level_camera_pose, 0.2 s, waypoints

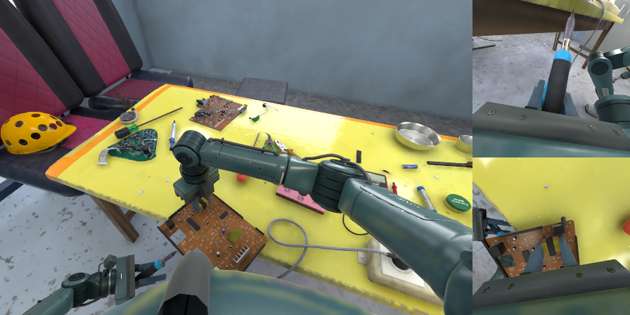R -98 518 336, 0 100 -1, 66 1 75, 30. L -227 699 213, 89 34 32, 33 1 -94, 26. Base. Head -10 45. Camera 1165, 0 71 71, 100 0 0
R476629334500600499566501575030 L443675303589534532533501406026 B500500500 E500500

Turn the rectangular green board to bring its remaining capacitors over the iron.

R478629334500600499577501564001 L443675303589534531533501406000
